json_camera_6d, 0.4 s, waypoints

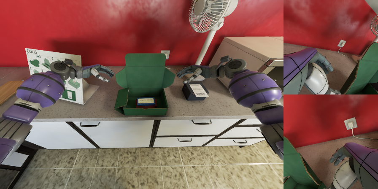R 233 -99 547, -84 46 29, -10 -66 75, 73, tips 15 3 125, 21 91 125, 4 91 125, -13 91 121. L -188 -105 554, 85 44 27, -16 72 -68, 51, tips 15 -13 125, 21 -79 125, 4 -80 126, -12 -80 122. Base. Head 0 46. Camera 1385, 0 -69 -72
{"right": {"position": [0.233, -0.099, 0.547], "rotation": [-0.540, -0.595, -0.595, -0.101, -0.656, 0.748], "gripper": 0.073, "thumb": [0.015, 0.003, 0.125], "index": [0.021, 0.091, 0.125], "middle": [0.004, 0.091, 0.125], "ring": [-0.013, 0.091, 0.121]}, "left": {"position": [-0.188, -0.105, 0.554], "rotation": [0.495, -0.538, -0.682, -0.159, 0.716, -0.680], "gripper": 0.051, "thumb": [0.015, -0.013, 0.125], "index": [0.021, -0.079, 0.125], "middle": [0.004, -0.080, 0.126], "ring": [-0.012, -0.080, 0.122]}, "base": [0.000, 0.000, 0.000], "head": [-0.001, 0.804]}

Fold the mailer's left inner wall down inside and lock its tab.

{"right": {"position": [0.227, -0.036, 0.502], "rotation": [-0.729, -0.479, -0.489, -0.064, -0.664, 0.745], "gripper": 0.073, "thumb": [0.015, 0.003, 0.125], "index": [0.021, 0.091, 0.125], "middle": [0.004, 0.091, 0.125], "ring": [-0.013, 0.091, 0.121]}, "left": {"position": [-0.191, -0.081, 0.544], "rotation": [0.515, -0.271, -0.813, -0.289, 0.838, -0.462], "gripper": 0.050, "thumb": [0.015, -0.014, 0.125], "index": [0.021, -0.079, 0.125], "middle": [0.004, -0.080, 0.126], "ring": [-0.012, -0.080, 0.122]}, "base": [0.000, 0.000, 0.000], "head": [-0.001, 0.804]}
